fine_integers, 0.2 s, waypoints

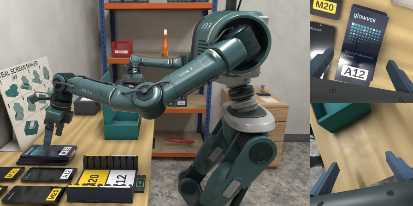R 435 -314 862, 5 56 -83, 97 -22 -9, 90. L 648 198 859, 30 1 -96, 1 -100 -1, 101. Base. Camera 275 1017 1252, 3 -95 -30, -100 -3 0
43458,-31416,86224,-20969,-16250,-5579,8955,64756,19814,85940,-30949,-183,-4671,10056,0,0,0

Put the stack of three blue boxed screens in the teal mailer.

43458,-31414,86220,-20969,-16251,-5578,8955,65560,19745,83640,-30952,-183,-4669,9656,-15,-16,-1
